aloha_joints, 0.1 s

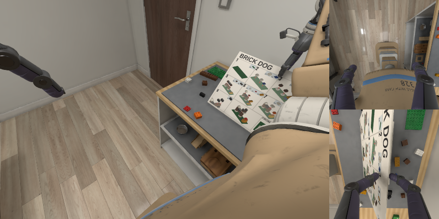R joints 147 47 92 59 66 53 -118, 165 -743 266, 0 -1 -100, 0 -100 1, 22, tips 0 -20 146, 0 19 147. L joints 170 -6 -124 85 -50 82 -83, 279 51 468, 0 0 -100, 0 -100 0, 126, tips 0 75 146, 0 -74 147. Torso joints 513. Base. Head -38 48. Camera 81 -52 580, 53 -41 -74, -62 -79 0
[2.962, -0.097, -2.158, 1.475, -0.865, 1.425, -1.448, 1.00, 0.000, 0.075, 0.146, 0.000, -0.074, 0.147, 2.559, 0.824, 1.597, 1.026, 1.149, 0.921, -2.054, 0.18, 0.000, -0.020, 0.146, 0.000, 0.019, 0.147, 0.513, 0.000, 0.000, 0.000, -0.663, 0.836]

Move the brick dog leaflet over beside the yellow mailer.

[2.962, -0.097, -2.158, 1.475, -0.865, 1.425, -1.448, 1.00, 0.000, 0.075, 0.146, 0.000, -0.074, 0.147, 2.559, 0.824, 1.597, 1.026, 1.149, 0.921, -2.054, 0.10, 0.000, -0.015, 0.146, 0.000, 0.013, 0.147, 0.513, 0.000, 0.000, 0.000, -0.663, 0.836]
